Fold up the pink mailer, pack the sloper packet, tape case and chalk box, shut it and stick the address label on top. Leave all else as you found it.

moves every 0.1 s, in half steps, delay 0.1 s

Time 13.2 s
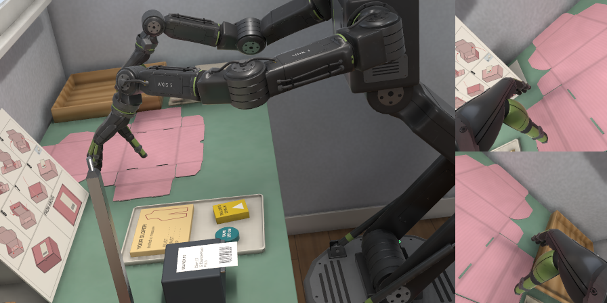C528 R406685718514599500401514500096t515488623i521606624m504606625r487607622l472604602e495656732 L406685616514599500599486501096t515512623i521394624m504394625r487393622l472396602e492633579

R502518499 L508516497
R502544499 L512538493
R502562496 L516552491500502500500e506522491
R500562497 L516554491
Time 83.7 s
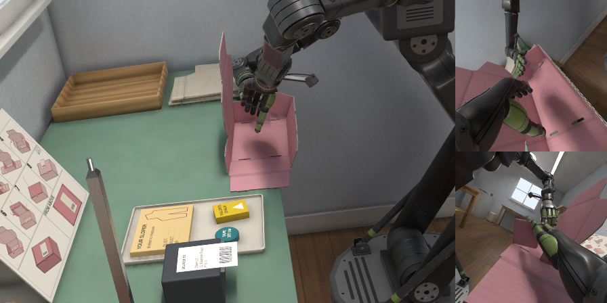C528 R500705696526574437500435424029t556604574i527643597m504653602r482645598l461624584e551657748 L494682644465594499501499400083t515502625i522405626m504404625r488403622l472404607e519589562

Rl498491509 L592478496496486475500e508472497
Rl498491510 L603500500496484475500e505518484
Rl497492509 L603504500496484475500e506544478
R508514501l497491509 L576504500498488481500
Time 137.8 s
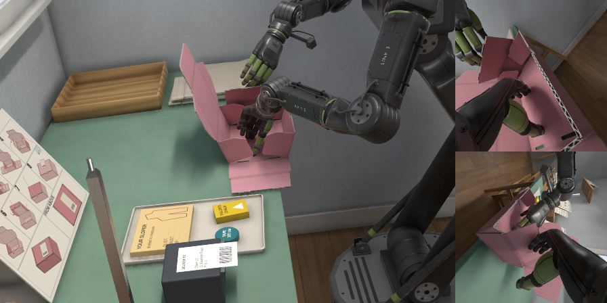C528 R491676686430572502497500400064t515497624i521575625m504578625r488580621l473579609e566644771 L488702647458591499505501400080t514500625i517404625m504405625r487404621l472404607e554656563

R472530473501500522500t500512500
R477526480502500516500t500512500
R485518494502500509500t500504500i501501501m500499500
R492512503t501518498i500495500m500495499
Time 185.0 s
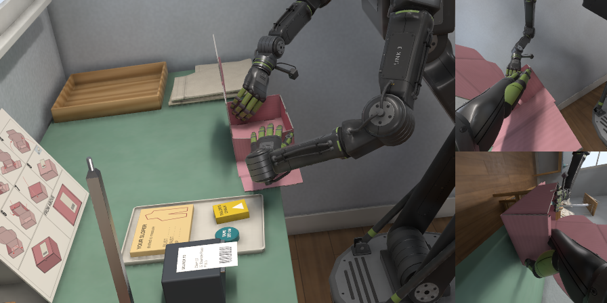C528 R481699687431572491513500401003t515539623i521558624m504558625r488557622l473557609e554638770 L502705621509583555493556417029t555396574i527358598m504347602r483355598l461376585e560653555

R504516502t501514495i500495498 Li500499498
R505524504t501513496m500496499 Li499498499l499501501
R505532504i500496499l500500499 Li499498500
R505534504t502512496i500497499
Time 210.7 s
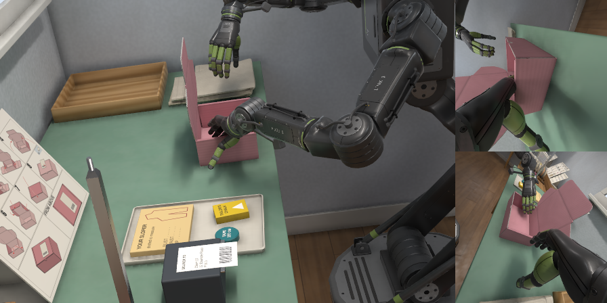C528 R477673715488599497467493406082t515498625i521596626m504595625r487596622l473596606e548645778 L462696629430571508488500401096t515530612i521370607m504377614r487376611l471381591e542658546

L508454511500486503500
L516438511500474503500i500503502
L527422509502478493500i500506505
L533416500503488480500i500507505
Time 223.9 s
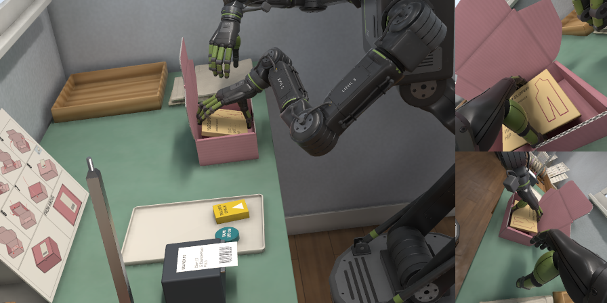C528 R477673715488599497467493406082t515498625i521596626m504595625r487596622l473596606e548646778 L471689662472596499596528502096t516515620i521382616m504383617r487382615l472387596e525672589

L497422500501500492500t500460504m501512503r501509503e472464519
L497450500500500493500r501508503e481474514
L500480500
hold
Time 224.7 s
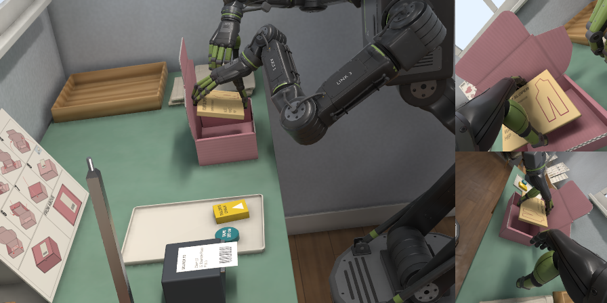C528 R477673715488599496467493406082t515498625i521596626m504595625r487596622l473596606e548645778 L471677661476597499597524500096t516516620i521383616m504383618r487383615l472387596e520665591

L507494397499520488500
L510494394499522488500
L510494397497522490500e540480397
L508494398497520490500t498461504i500523507r501509503e545474401
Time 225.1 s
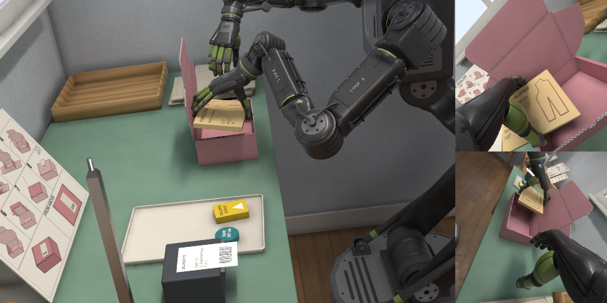C528 R476673715488599496467493406082t515498625i521596626m504595625r487596622l473596606e548645778 L472676640484599501598516485096t515515620i521383616m504383618r487383615l472387596e526664571

L507494400497520490500e551472409
L510494400499522488500
L508494398499520488500
L508496398496520488500
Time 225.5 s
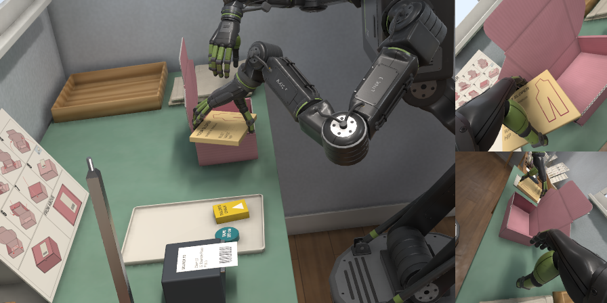C528 R476673715488599496467493406082t515498625i521596626m504595625r487596622l473596606e549645778 L474675619492600501595508469096t515516620i521383616m504383618r488383615l472387596e537658551

L508496398497520490500
L507496400498518491500
L503496398498512494500
L498498398t498462504
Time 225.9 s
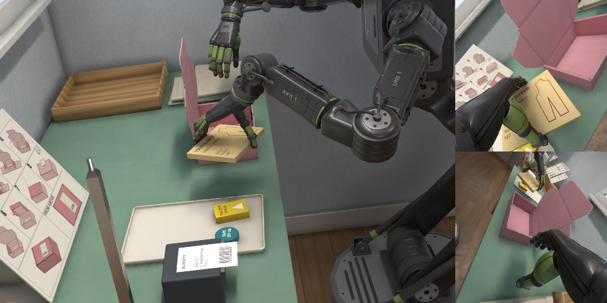C528 R477673715488599497467493406082t515498625i521596626m504595625r487596622l473596606e549645778 L476675597499600500590501456096t515516620i521383616m504383618r488383615l472387596e550651537

L497500400499502498500
L494500399
L494500399498502501500
L495502401498502501500i499524507r500510504
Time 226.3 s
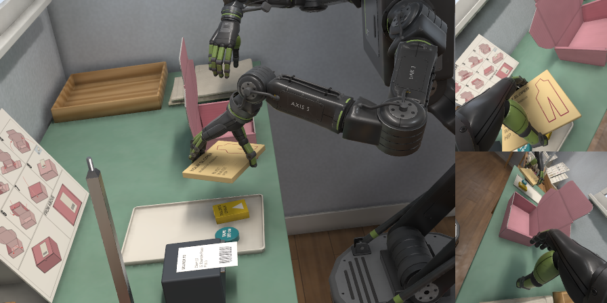C528 R477673715488599497467493406082t515498625i521596626m504595625r487596622l473596606e548645778 L474676575500600500589500454096t515516620i521383617m504383618r488383615l472387596e560645531

L497500400
L497500400499502498500
L495500401
L496500408
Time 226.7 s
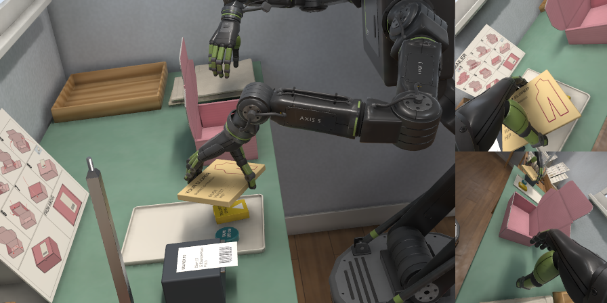C528 R477673715488599497467493406082t515498625i521596626m504595625r487596622l473596606e548645778 L473677554500600500588500453096t515516620i521383617m504383618r487383616l472387596e566641528

L499498443498502501500
L501498482t498463504m502512503r500511504
hold
hold
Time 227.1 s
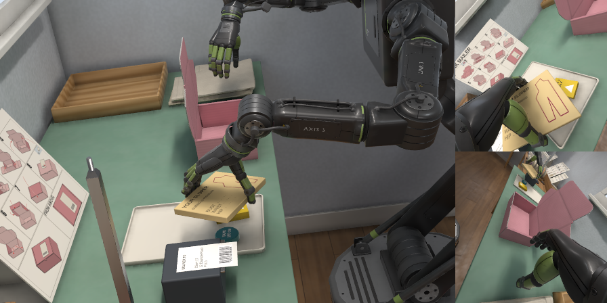C528 R476673714488599497467493406082t515498625i521596626m504595625r487596622l473596606e548645778 L472677543500600500587500452096t515516620i521383617m504383618r487383616l472387596e566641527

hold
hold
L501496504
hold
L501496504
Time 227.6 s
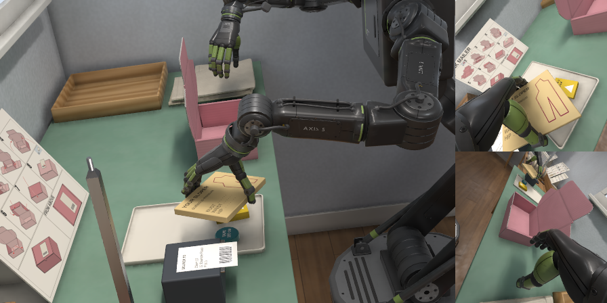C528 R477673714488599497467493406082t515498625i521596626m504595625r487596622l473596606e548645778 L472677544500600500588500452096t515516620i521384617m504383618r487383616l472387596e566641527

hold
Lt499464504m501511502r501512504
hold
L506492518502494506500
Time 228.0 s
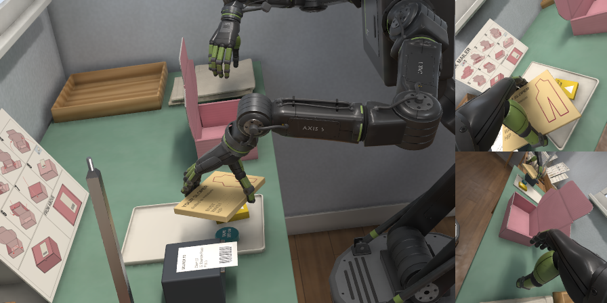C528 R477673714488599497467493406082t515498625i521596626m504595625r487596622l473596606e548645778 L472677544500600500588500452096t515516620i521384617m504383618r488384616l472387596e566641528

L509484548506484515500
L514480572507478522500
L517478582509476526500
L518478584509478526500
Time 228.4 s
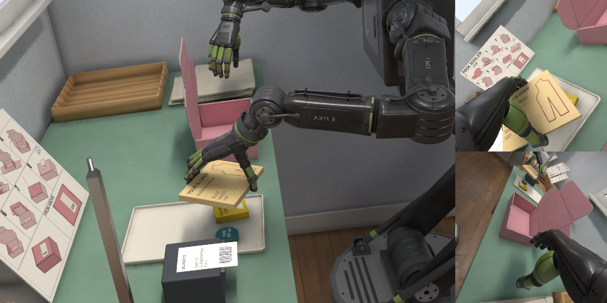C528 R477672714488599497467493406082t515498625i521596626m504595625r487596622l473596606e548645778 L473675554488599503592512463096t515516620i521384617m504383618r488384616l472387596e573638525

L517480585510478523500
L515486589509478518500
L514490598507480512500t498465504i499525507r500512504
L512492602503480510500e453564521
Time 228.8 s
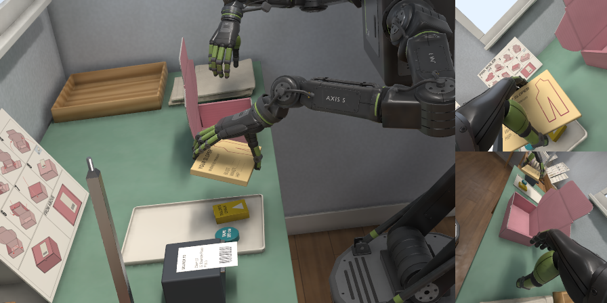C528 R477673715488599497467493406082t515498625i521596626m504595625r487596622l473596606e548646778 L476672573473596505594528481096t515516620i521384617m504383618r488384616l472387596e577634524

L513492603502478509500e435582534
L513492603502478509500e422590549
L512492602502478509500e412592566
L507494602500484507500e408582580
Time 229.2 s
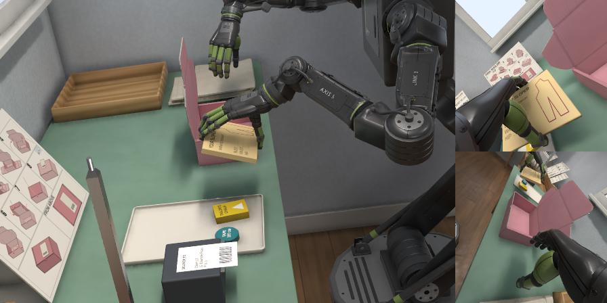C528 R476673715488599497467493406082t515498625i521596626m504595625r487596622l473596606e548646778 L478671595466594501594534496096t515516620i521384617m504384618r487384616l472387596e565651531

L504498602501492504500e413564584
L500500600500498503500e420550586
L499502601500500503500t497466504e426540591
L499502601e433532594
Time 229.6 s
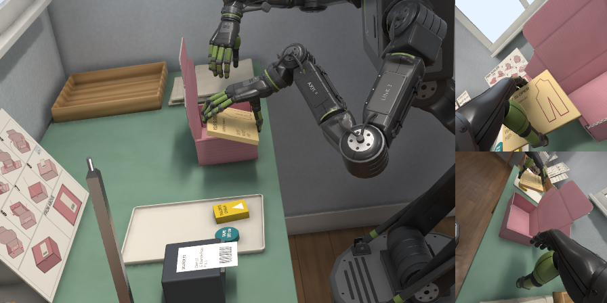C528 R476673715488599497467493406082t515498625i521596626m504595625r487596622l473596606e548646778 L478670617463593500593537502096t515516620i521384617m504384618r487384616l472387596e546666548

L499502601500500503500e441526595
L498502600e448520594
L499502598500502503500e456514594
L499502601e461508595
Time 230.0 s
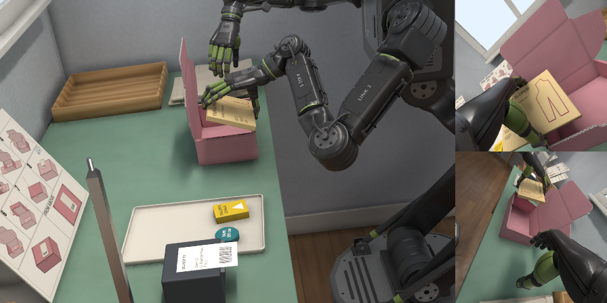C528 R476673715488599497467493406082t515498625i521596626m504595625r487596622l473596606e548646778 L477671639461592499592539502096t515516620i521384617m504384618r487384616l472387596e533672569

L500502600501500504500e467504595
L491506587502500506500e479502578
L477520565500500507500e491504552
L475532539500500507500i499526507m501511502r501513504e502508526
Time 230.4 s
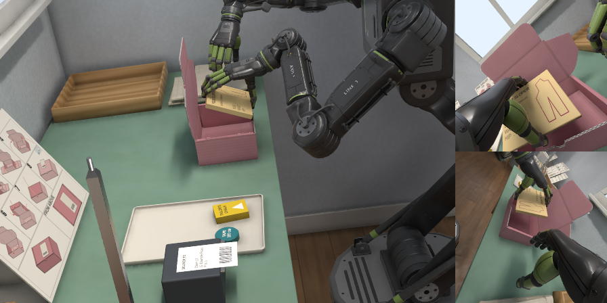C528 R477673715488599497467493406082t515498625i521596626m504595625r487596622l473596606e548646778 L475673659459591499591541501096t515516620i521384617m504384618r487384616l472387596e526673588

L485542514500502507500e511514502
L494548499e516518491
L499550496500500497500e516516491
L500548497502500489500
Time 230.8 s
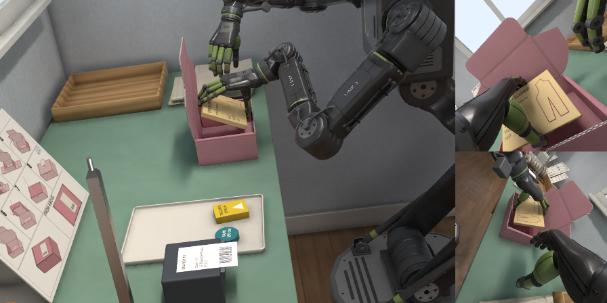C528 R477673715488599497467493406082t515498625i521596626m504595625r487596622l473596606e548646778 L472683663456590499590544501096t515516620i521384617m504384618r488384616l472387596e528676590

L500548497501500482500
L500548497500500477500
L499544498500500477500
L499532498501500482500
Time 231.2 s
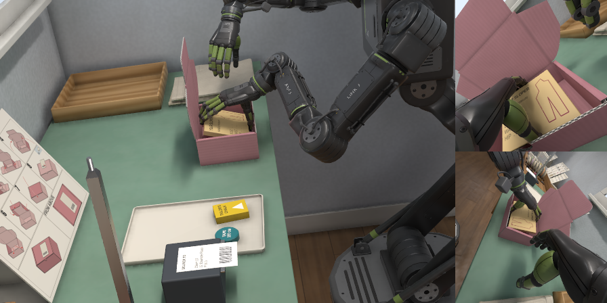C528 R476673715488599496467493406082t515498625i521596626m504595625r487596622l473596606e548645778 L472694663469595499595531501096t515516620i521384617m504384618r488384616l472387596e530678591

L500514497
hold
hold
hold
hold
